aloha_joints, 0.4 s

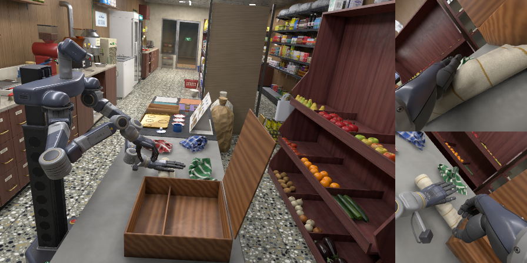R joints 65 74 -75 115 64 -72 24, 480 -198 162, 8 3 -100, 92 37 9, 34, tips 15 22 124, 21 72 125, 4 71 125, -12 72 122, -28 74 110. L joints -3 54 -92 70 -17 -74 99, 584 -91 2, 56 -1 -83, -83 -1 -56, 30, tips 56 -103 75, 27 -144 97, 4 -153 102, -18 -144 98, -39 -121 88. Torso joints 521. Base. Camera 665 -1398 745, 4 94 -33, 100 -1 8
[-0.052, 0.950, -1.601, 1.221, -0.299, -1.292, 1.731, 0.32, 0.056, -0.103, 0.075, 0.027, -0.144, 0.097, 0.004, -0.153, 0.102, -0.018, -0.144, 0.098, -0.039, -0.121, 0.088, 1.131, 1.286, -1.306, 2.010, 1.116, -1.253, 0.424, 0.36, 0.015, 0.022, 0.124, 0.021, 0.072, 0.125, 0.004, 0.071, 0.125, -0.012, 0.072, 0.122, -0.028, 0.074, 0.110, 0.521, 0.000, 0.000, 0.000]

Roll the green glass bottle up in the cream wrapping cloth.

[-0.073, 0.967, -1.579, 1.145, -0.288, -1.232, 1.724, 0.32, 0.057, -0.103, 0.075, 0.027, -0.144, 0.097, 0.005, -0.153, 0.102, -0.017, -0.144, 0.098, -0.039, -0.123, 0.085, 1.129, 1.287, -1.305, 2.008, 1.116, -1.254, 0.424, 0.36, 0.015, 0.022, 0.125, 0.021, 0.072, 0.125, 0.004, 0.071, 0.125, -0.012, 0.072, 0.122, -0.028, 0.074, 0.110, 0.521, 0.000, 0.000, 0.000]
